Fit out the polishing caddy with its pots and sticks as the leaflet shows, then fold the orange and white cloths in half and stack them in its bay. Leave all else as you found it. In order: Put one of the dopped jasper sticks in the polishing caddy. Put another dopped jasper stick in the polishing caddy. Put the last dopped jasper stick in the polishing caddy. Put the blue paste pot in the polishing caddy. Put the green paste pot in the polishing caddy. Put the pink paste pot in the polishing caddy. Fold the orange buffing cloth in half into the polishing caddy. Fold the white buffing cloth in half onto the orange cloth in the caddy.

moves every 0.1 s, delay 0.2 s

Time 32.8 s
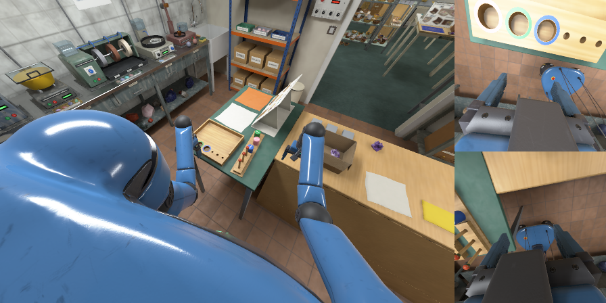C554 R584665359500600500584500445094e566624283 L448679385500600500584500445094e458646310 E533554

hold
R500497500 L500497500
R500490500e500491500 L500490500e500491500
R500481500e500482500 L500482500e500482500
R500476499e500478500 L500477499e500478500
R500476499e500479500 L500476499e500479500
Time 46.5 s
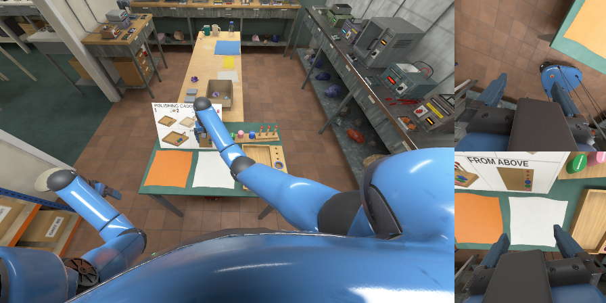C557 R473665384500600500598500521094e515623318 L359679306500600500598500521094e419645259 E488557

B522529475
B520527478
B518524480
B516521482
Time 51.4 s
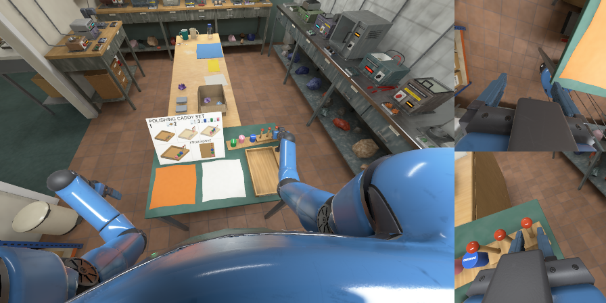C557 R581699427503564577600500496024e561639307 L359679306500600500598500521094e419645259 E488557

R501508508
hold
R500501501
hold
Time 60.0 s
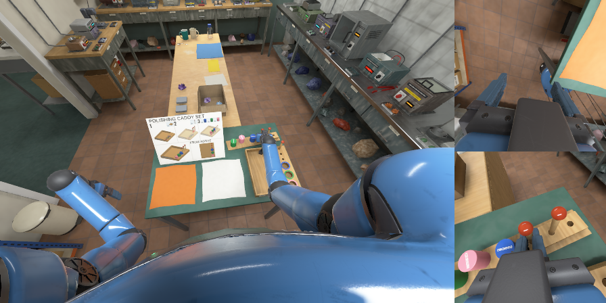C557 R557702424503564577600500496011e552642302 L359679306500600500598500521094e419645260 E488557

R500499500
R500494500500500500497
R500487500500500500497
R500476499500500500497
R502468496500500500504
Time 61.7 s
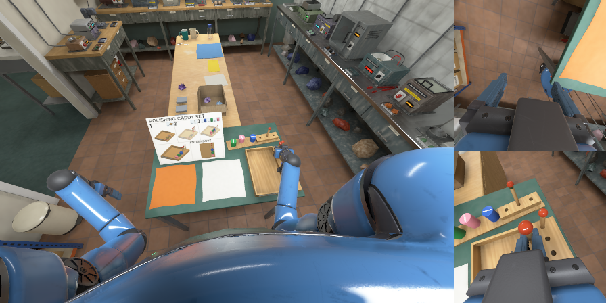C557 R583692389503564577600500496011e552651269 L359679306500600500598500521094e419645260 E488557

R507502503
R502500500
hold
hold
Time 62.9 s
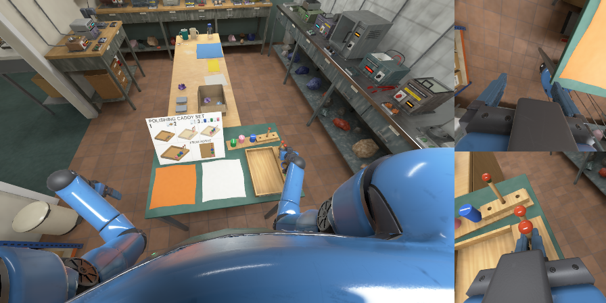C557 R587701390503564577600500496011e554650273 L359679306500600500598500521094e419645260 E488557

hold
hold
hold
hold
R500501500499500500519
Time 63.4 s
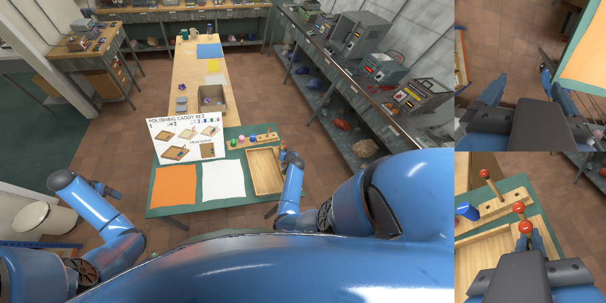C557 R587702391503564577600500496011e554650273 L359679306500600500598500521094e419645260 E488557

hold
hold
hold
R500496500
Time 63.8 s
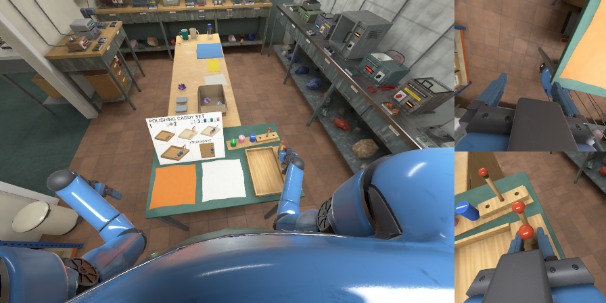C557 R587702390503564576600500496030e554650273 L359679306500600500598500521094e419645259 E488557

R500490500
R500479500
R500466500
R499457500
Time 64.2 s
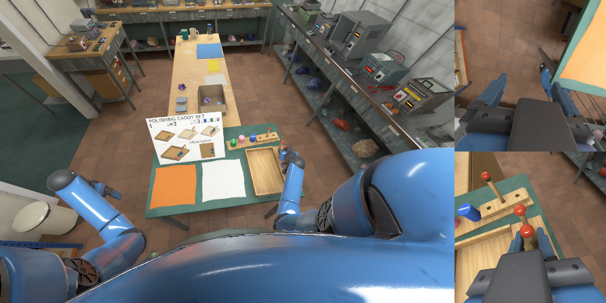C557 R587695390503564576600500496030e554650272 L359679306500600500598500521094e419645259 E488557

R499452502
R493462512500502500500
R484482528500504500500
R477498539500506500500
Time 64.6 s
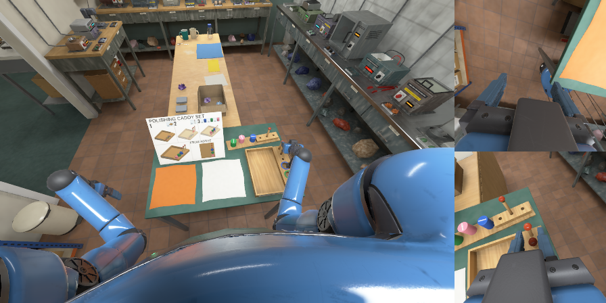C557 R586679393504564576600500494030e554650274 L359679306500600500598500521094e419645260 E488557

R474506542500507500500
R474508541500507500500
R476508538501506500500
R481506530501505500500
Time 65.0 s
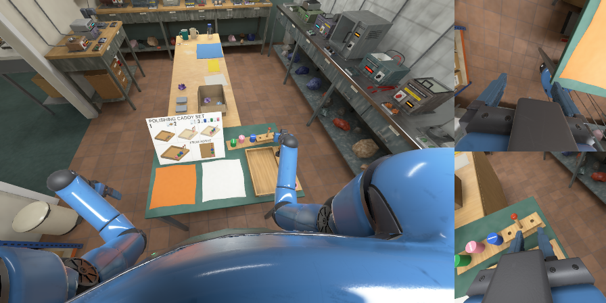C557 R575680410512565575599500484030e554648287 L359679306500600500598500521094e419645259 E488557

R487504519500503500500
R493502510500502500500
hold
hold
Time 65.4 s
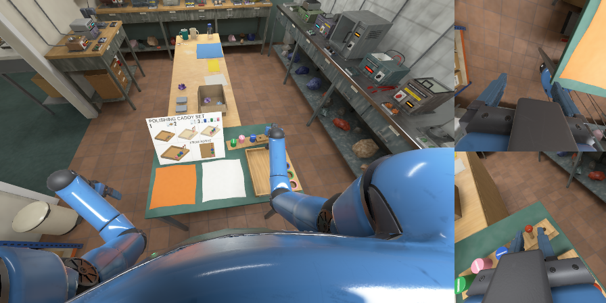C557 R569682420517564575598500479030e553645296 L359679306500600500598500521094e419645259 E488557

hold
hold
R500507500
R500515501
R500523502
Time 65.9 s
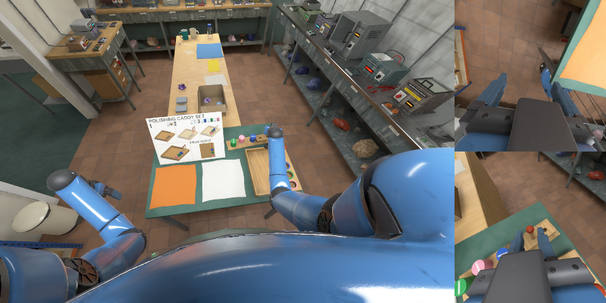C557 R569683420517564575598500479030e552645296 L359679306500600500598500521094e419645260 E488557

R500528503500500501497
R500528505
R501523508500500500500
R502517509
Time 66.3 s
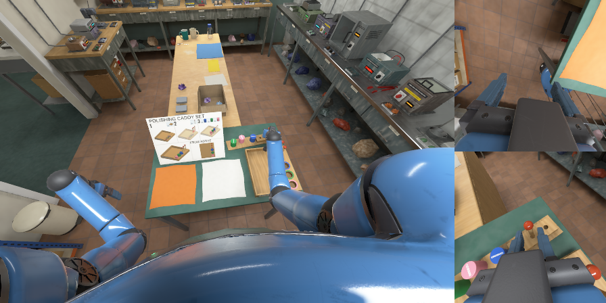C557 R569695422516564575598500478030e553643299 L359679306500600500598500521094e419645260 E488557

R502512510500500500495
R502509509
R502507507
R502504504
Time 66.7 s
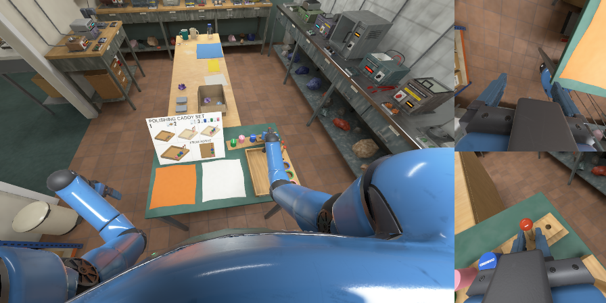C557 R569700426516564575598500478022e553640306 L359679306500600500598500521094e419645259 E488557

hold
hold
R500499499500500500494
hold
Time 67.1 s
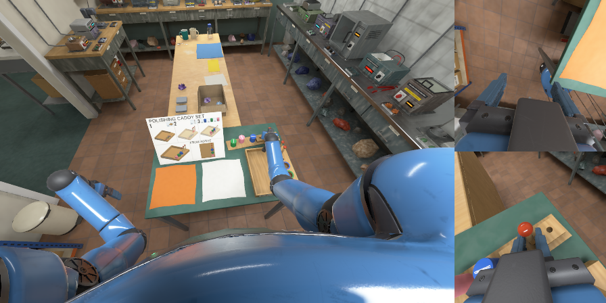C557 R570702427516564575598500478022e554639307 L359679306500600500598500521094e419645259 E488557

R500500500
hold
R500500500500500500494
hold
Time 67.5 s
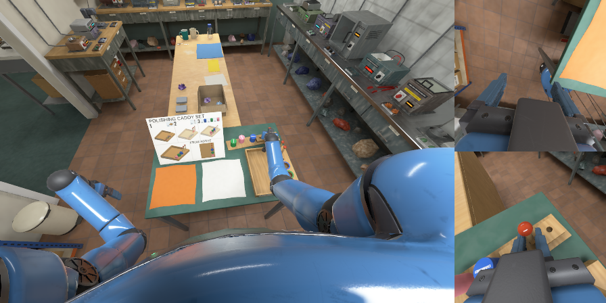C557 R570702427516564575598500478016e554639308 L359679306500600500598500521094e419645260 E488557

R500500500500500500496
hold
R500498500
R500492500
R500484499
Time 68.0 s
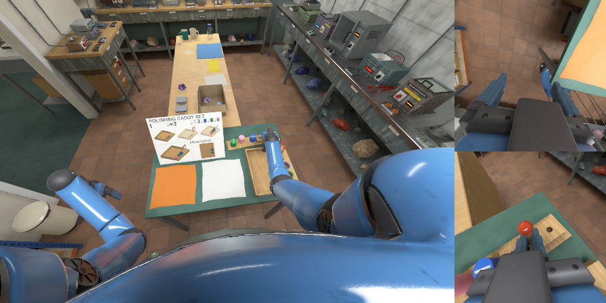C557 R570702427516564575598500478011e554639308 L359679306500600500598500521094e419645260 E488557

R500472496
R500464491
R500474474
R500489456
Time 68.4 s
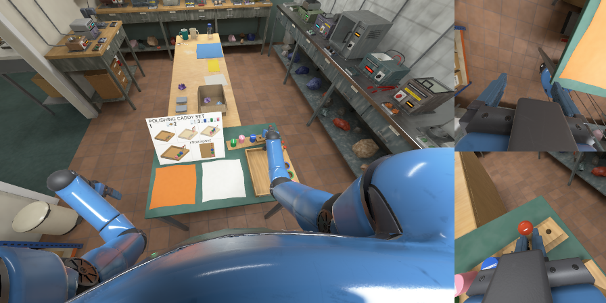C557 R570693426516564575598500479011e553642302 L359679306500600500598500521094e419645259 E488557

R501499447
R501502445
R500504445
R502505446
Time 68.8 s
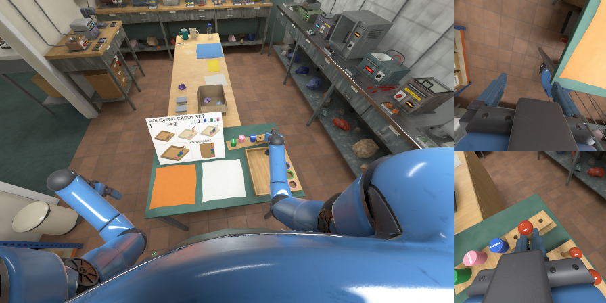C557 R570688407516564575598500479011e552649280 L359679306500600500598500521094e419645260 E488557

R509506449
R518507455
R531508473
R540508492
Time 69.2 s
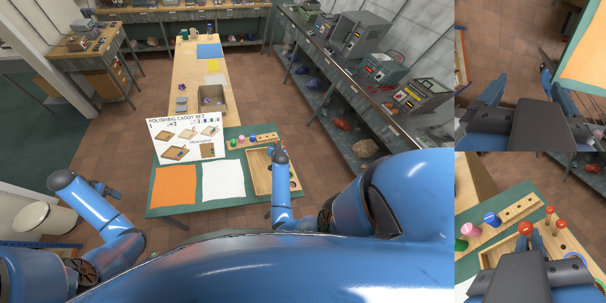C557 R574690382516564575598500479011e549651259 L359679306500600500598500521094e419645260 E488557

R535507501
R523505503
R511502502
hold
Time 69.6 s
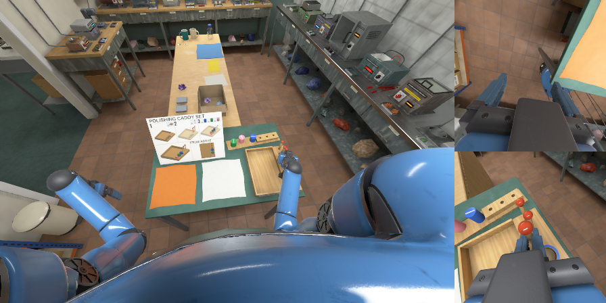C557 R587693380516564575598501479011e549651262 L359679306500600500598500521094e419645260 E488557

hold
hold
hold
hold
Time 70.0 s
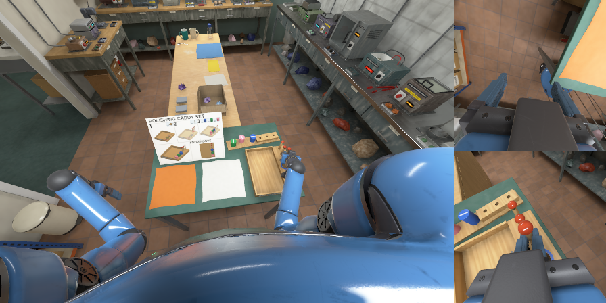C557 R589693380516564575598500479011e550651262 L359679306500600500598500521094e419645260 E488557

R500505500
R500509500
R500512500
R500515500
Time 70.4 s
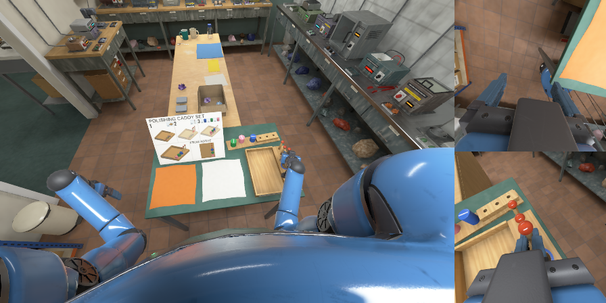C557 R589695380516564575598500479011e549651262 L359679306500600500598500521094e419645259 E488557

R500515500
R500513499
R500507499
hold
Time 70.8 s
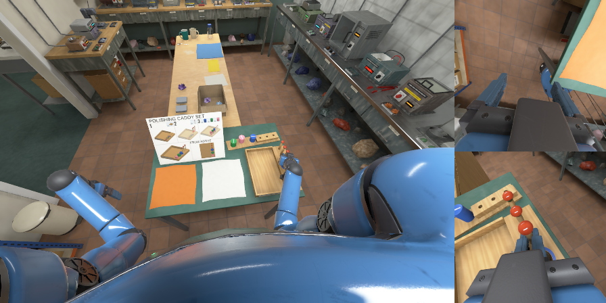C557 R589701380516564575598500479011e550651263 L359679306500600500598500521094e419645260 E488557

hold
R500501500500500500518
hold
hold
hold
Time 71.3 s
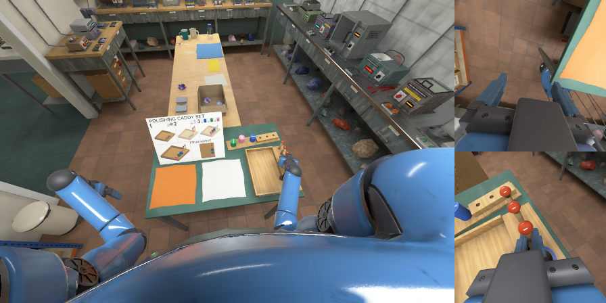C557 R589702380516564575598500479017e550651263 L359679306500600500598500521094e419645260 E488557

R500499500
hold
R500496499
R500490500
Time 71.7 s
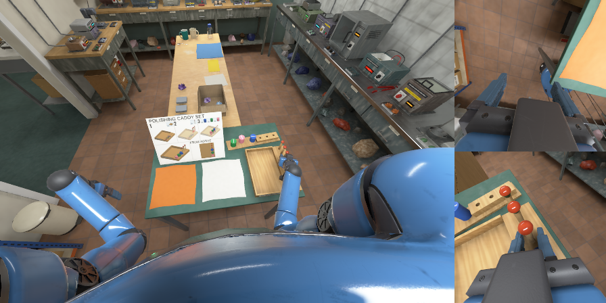C557 R589702380516564575598500479029e550651263 L359679306500600500598500521094e419645259 E488557

R500479500
R500466500
R499456501
R498451502499500500500
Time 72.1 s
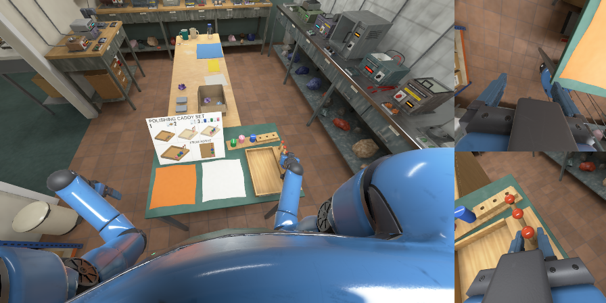C557 R589691380516564575598500479029e549651262 L359679306500600500598500521094e419645259 E488557

R490463509498499500506
R475487521495497501500
R464505530493496501510
R462512532493495501500
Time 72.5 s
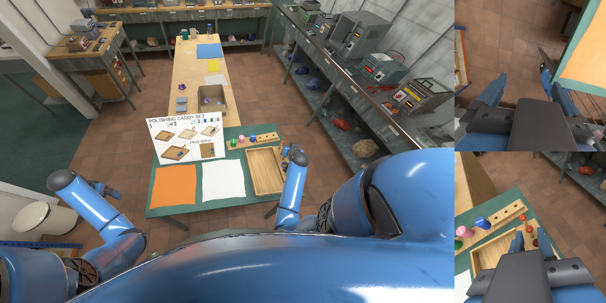C557 R583679385515567573598500480035e551651267 L359679306500600500598500521094e419645260 E488557

R461514531493495501505
R461514531493496501500
R461513530493496501505
R462513529493495501500
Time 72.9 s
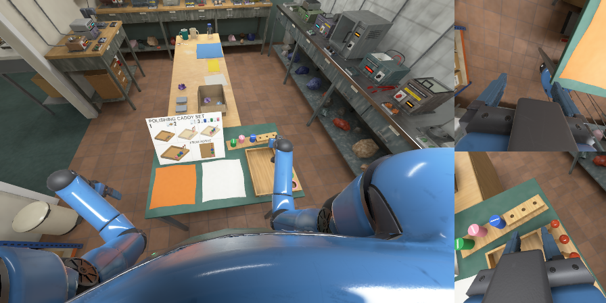C557 R564685400509576565599499488049e552649281 L359679306500600500598500521094e419645259 E488557

R463513529493495502504
R465512528493496502500
R471510522494497501500
R481506514496497500500
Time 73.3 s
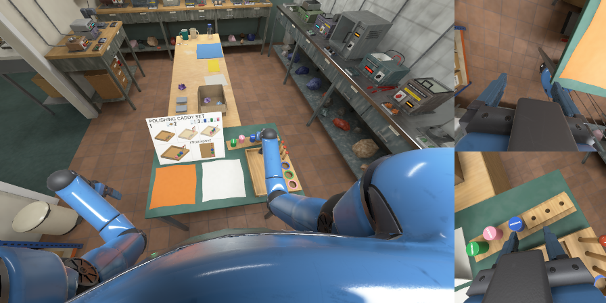C557 R548691413504582557600500494053e549644298 L359679306500600500598500521094e419645259 E488557

R490503507
R496500502
R500499500500500501500
hold
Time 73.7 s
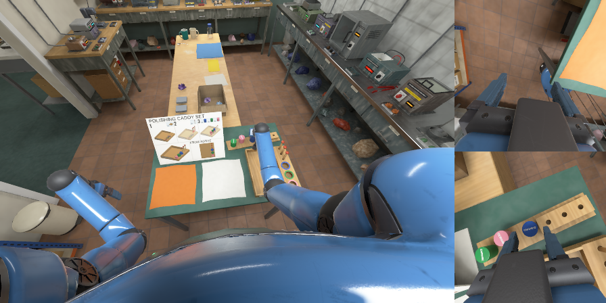C557 R544693416503584555600500496053e547641304 L359679306500600500598500521094e419645259 E488557

hold
R500506502
R499512504
R499517507
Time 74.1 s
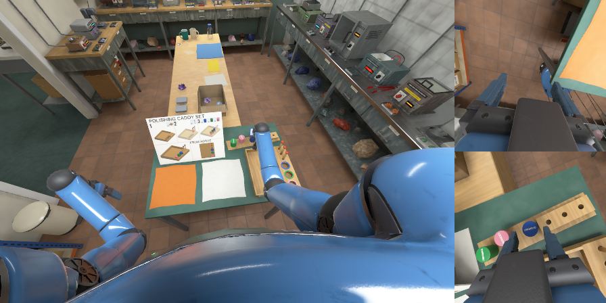C557 R544694416502584554600500496053e547641304 L359679306500600500598500521094e419645260 E488557

R500518509
R500516509
R500513507
R500510507
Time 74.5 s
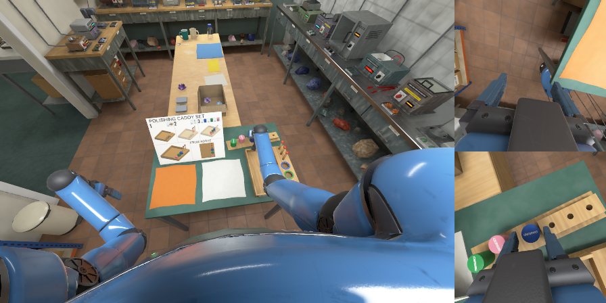C557 R544701420502584554600500496053e547638309 L359679306500600500598500521094e419645259 E488557

R501509505
R501504503
R500501500
hold
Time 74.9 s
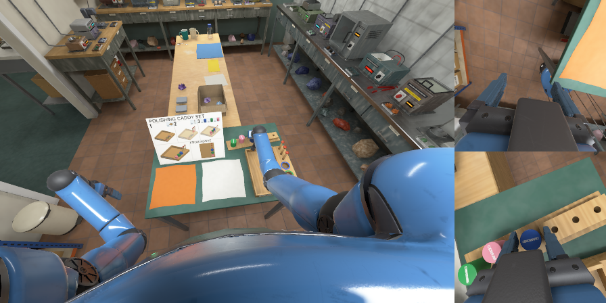C557 R544705422502584555600500496053e547636313 L359679306500600500598500521094e419645259 E488557

R500500499500500500460
R500500500500500500460
R500500500500500500460
R500499500
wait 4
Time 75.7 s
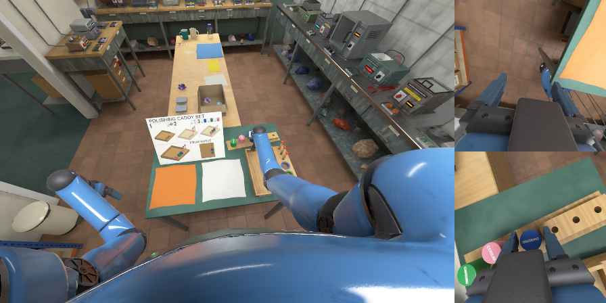C557 R544705422502584555600500496053e547636313 L359679306500600500598500521094e419645259 E488557

R500500500500500500460
R500500500500500500490
R500499500500500500490
R500492500500500500490
R500483500
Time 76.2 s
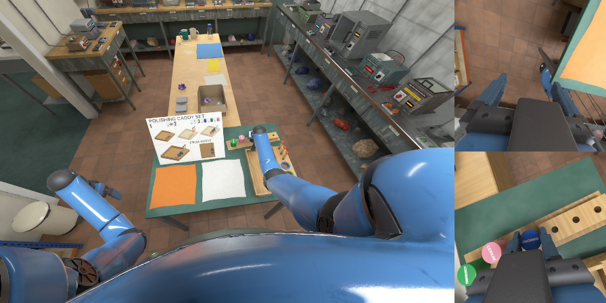C557 R544705422502584555600500496040e547636313 L359679306500600500598500521094e419645260 E488557

R503472496
R507466488
R515476473
R524491460
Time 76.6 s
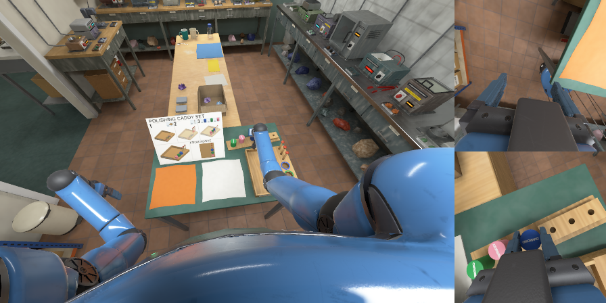C557 R545694420502584555600500496040e548639308 L359679306500600500598500521094e419645259 E488557

R528500454
R528502453
R528502453
R528502452
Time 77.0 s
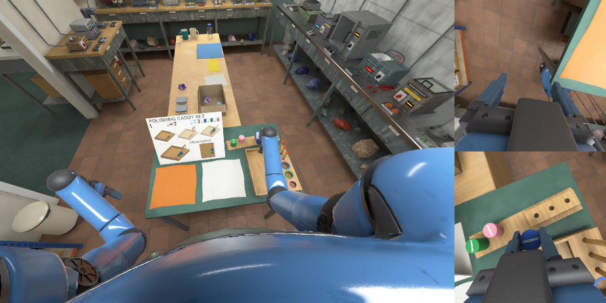C557 R555692404502584555600500496040e551647289 L359679306500600500598500521094e419645260 E488557

R528503452
R529503453
R530503454
R532503457
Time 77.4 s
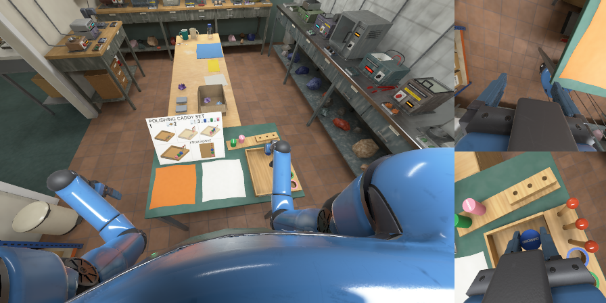C557 R569693380502584555600500496040e551651270 L359679306500600500598500521094e419645259 E488557

R537505473
R541507489
R533507501
R521505506
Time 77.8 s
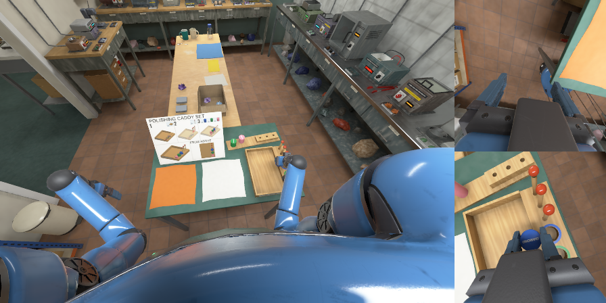C557 R582695368502584555600501496040e550651264 L359679306500600500598500521094e419645260 E488557

R510502504
hold
hold
hold
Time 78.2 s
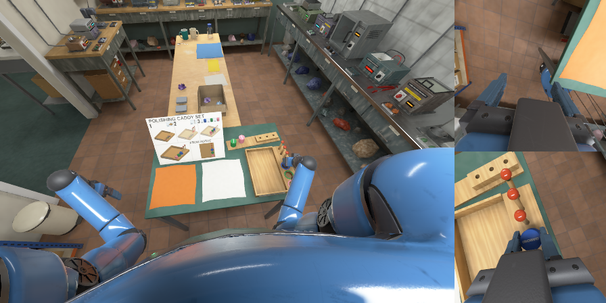C557 R590697369502584554600500496040e551651266 L359679306500600500598500521094e419645259 E488557

R500499500
hold
hold
R500500501
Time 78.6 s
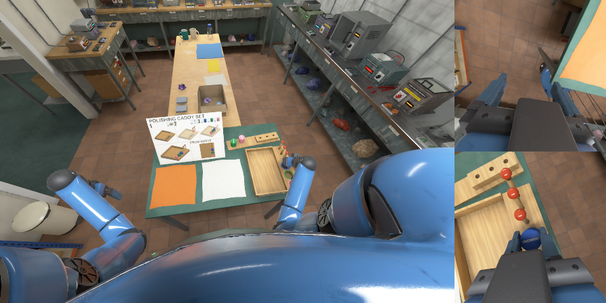C557 R590696369502584555600500496040e552651267 L359679306500600500598500521094e419645260 E488557

hold
R500499500
hold
hold
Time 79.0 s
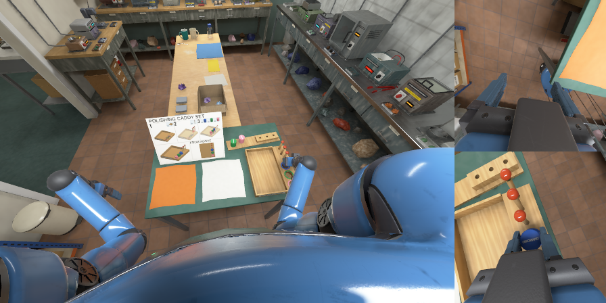C557 R590696370502584555600500496040e552651267 L359679306500600500598500521094e419645260 E488557

R500504500
R500509500
R500513500
R500514499
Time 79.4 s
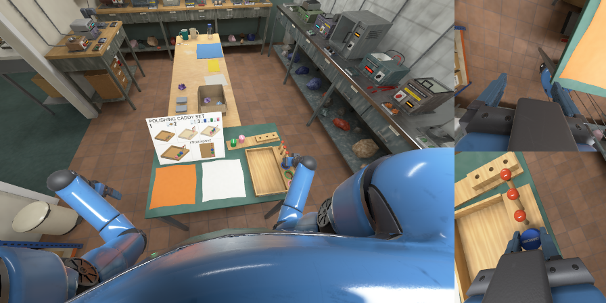C557 R590698370502584555600500496040e552651267 L359679306500600500598500521094e419645259 E488557

R500514499
R500512499
R500507500
hold
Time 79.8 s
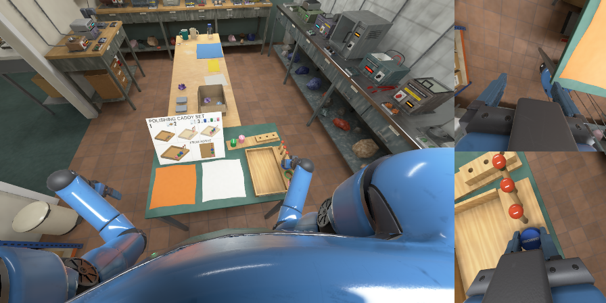C557 R590705369502584555600500496040e552651267 L359679306500600500598500521094e419645260 E488557

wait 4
R500500499
hold
hold
hold
R500500500500500500515
hold
hold
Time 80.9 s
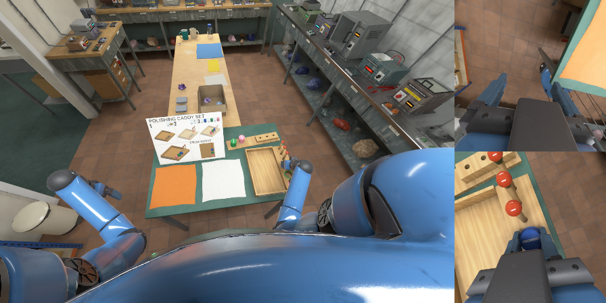C557 R590705369502584555600500496040e552651266 L359679306500600500598500521094e419645260 E488557

hold
hold
hold
R500496500
R500489500
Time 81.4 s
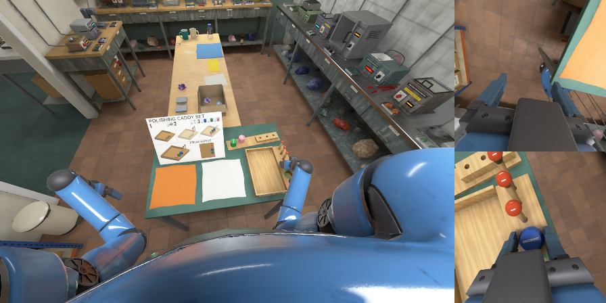C557 R590705369502584555600500496055e552651266 L359679306500600500598500521094e419645259 E488557

R496479498
R489468496500499500500
R476468495500497500500
R461477494500495500500
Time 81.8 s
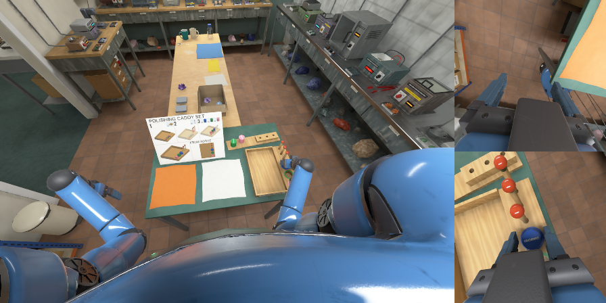C557 R588696368502584555600500496055e551651265 L359679306500600500598500521094e419645259 E488557

R452487500500494500500
R451495513500493500500
R453500524500493500500
R455502529500494501500
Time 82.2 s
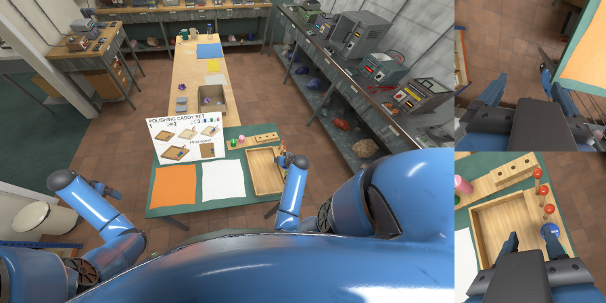C557 R569689370498584555600499505055e549651261 L359679306500600500598500521094e419645260 E488557

R455503530500494501500
R455503530500494501500
R455502530500494501500
R455502529500493500500
